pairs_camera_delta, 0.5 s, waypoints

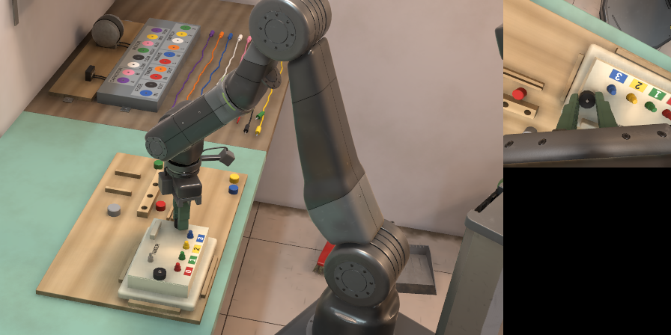R -143 104 1658, -8 83 56, 34 55 -76, 23. Base. Camera 1107, 8 -83 -56

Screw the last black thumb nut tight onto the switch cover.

position x=-1 y=+0 z=+0 rotation rx=-5.5 ry=+53.9 rz=+36.3 grip=-23 | base forward=+0 left=+0 turn_left=+0.0
